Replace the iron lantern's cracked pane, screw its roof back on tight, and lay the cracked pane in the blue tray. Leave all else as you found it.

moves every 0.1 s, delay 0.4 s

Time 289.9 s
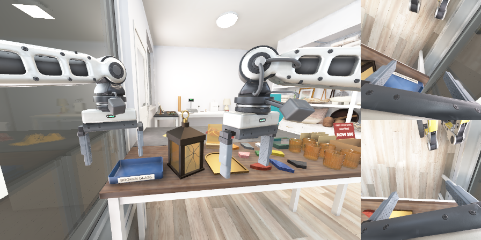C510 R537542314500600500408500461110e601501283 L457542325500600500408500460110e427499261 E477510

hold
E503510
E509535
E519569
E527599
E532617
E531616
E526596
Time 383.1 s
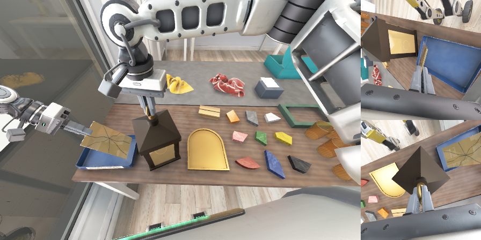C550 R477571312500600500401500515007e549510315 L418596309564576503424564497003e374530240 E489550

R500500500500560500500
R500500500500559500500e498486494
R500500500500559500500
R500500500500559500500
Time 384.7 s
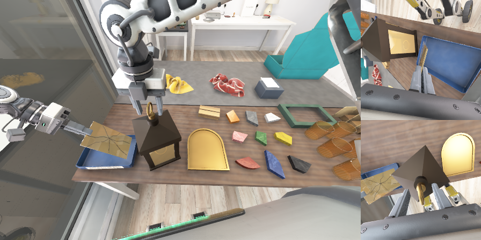C550 R477571312500600500600500508058e546494308 L418596309564576503424565497003e374531240 E489550

R500500500500439500500
R500500500500439500500
R500500500500440500500e501510504
R500500500500440500500
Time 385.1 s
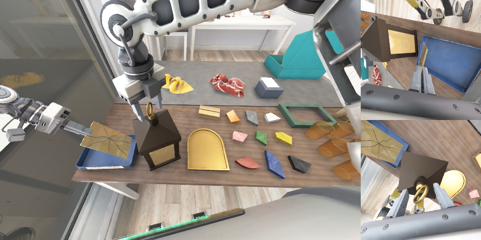C550 R477571312500600500556500583058e548500311 L418596309564576503424564497003e374531240 E489550

R500500500500439500472
R500500500500439500500
R500500500500447500460
R500500500500489500470e500499500
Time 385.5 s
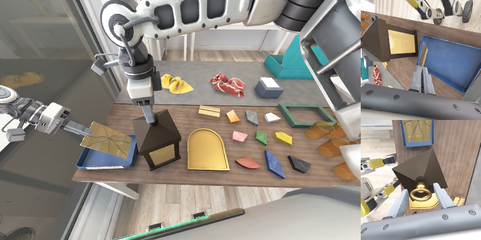C550 R477571312500600500470500595058e549506314 L418596309564576503424564497003e374530240 E489550

R500500500500534500500
R500500500500556500500
R500500500500561500500
R500500500500561500500e498487495
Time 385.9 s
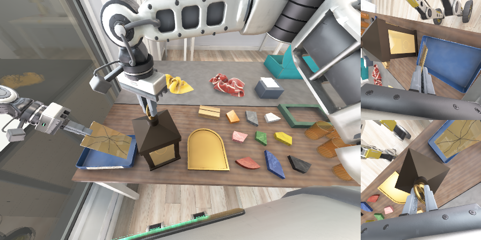C550 R477571312500600500412500547016e549511315 L418596309564576503424564497003e374531240 E489550

R500500500500561500500
R500500500500561500500
R500500500500561500500
R500500500500561500500e497485493
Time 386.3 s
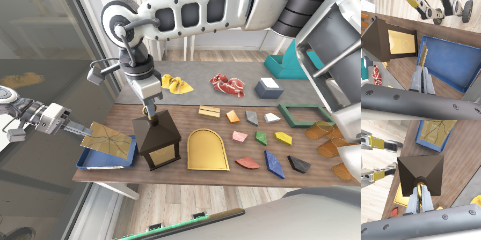C550 R477571312500600500452500588006e549507314 L418596309564576503424564497003e374531240 E489550

R500500500500561500500
R500500500500561500500
R500500500500561500500
R500500500500561500500
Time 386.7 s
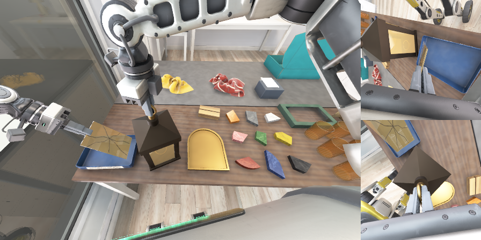C550 R477571312500600500539500592006e548502312 L418596309564576503424564497003e374531240 E489550

R500500500500552500540
R500500500500511500540
R500500500500466500534e502506504
R500501500500444500500
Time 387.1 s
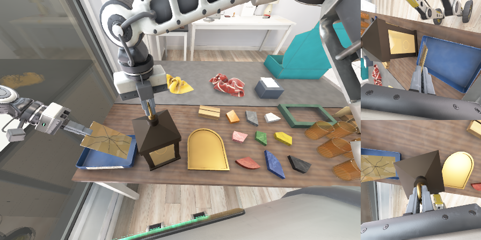C550 R477571312500600500596500527006e547496309 L418596309564576503424564497003e374530240 E489550

R500500500500439500500
R501500500500439500500
R500500501500439500500
R500500500500439500500
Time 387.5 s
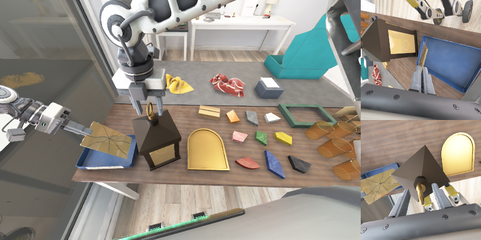C550 R477571312500600500600500498051e546494308 L418596309564576503424565497003e374530240 E489550

R500500500500439500500e502511505
R500500500500440500500
R500500500500440500500
R500500500500439500500
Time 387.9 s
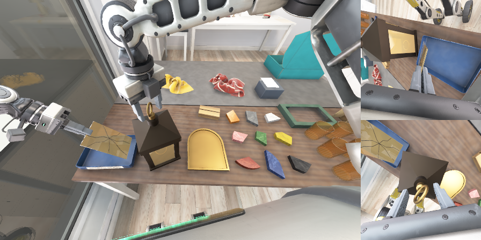C550 R477571312500600500556500583058e548501312 L418596309564576503424564497003e374531240 E489550

R500500500500439500472
R500500500500439500500e501507502
R500500500500447500460
R500500500500489500470
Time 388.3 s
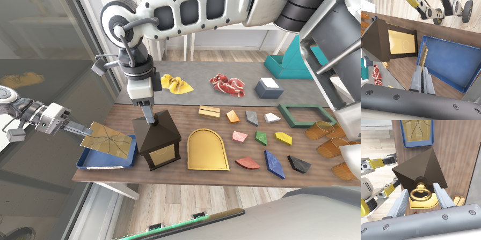C550 R477571312500600500481500598058e549506314 L418596309564576503424564497003e374531240 E489550

R500500500500534500500
R500500500500557500500
R500500500500561500500
R500500500500561500500e499488496
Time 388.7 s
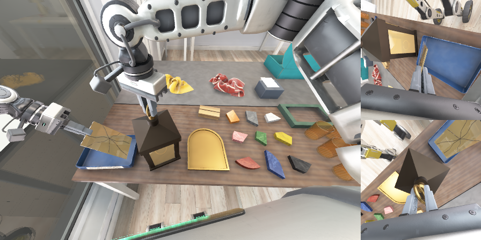C550 R477571312500600500408500540010e549510315 L418596309564576503424564497003e374531240 E489550

R500500500500561500500
R500500500500561500500
R500500500500561500500e498486494
R500500500500561500500
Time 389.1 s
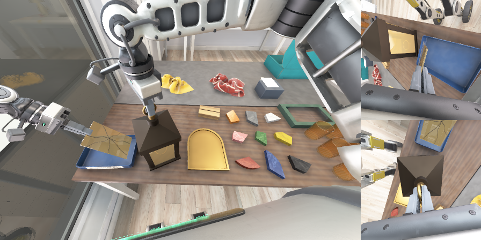C550 R477571312500600500452500588006e549508315 L418596309564576503424564497003e374530240 E489550

R500500500500561500500
R500500500500561500500
R500500500500561500500
R500500500500560500500e495483490
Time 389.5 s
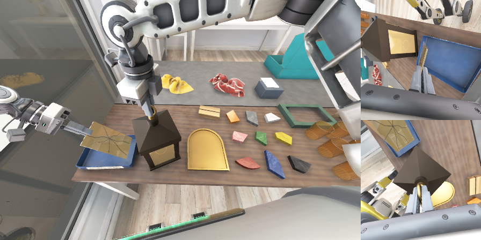C550 R477571312500600500539500592006e548502312 L418596309564576503424564497003e374531240 E489550

R500500500500556500500
R500500500500536500500
R500500500500514500500
hold
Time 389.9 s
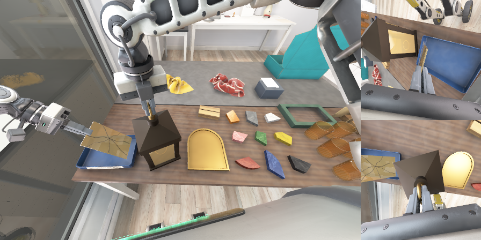C550 R477571312500600500596500527006e547497310 L418596309564576503424564497003e374531240 E489550

hold
R500500500500475500540
R500500500500450500540
R500500500500440500540
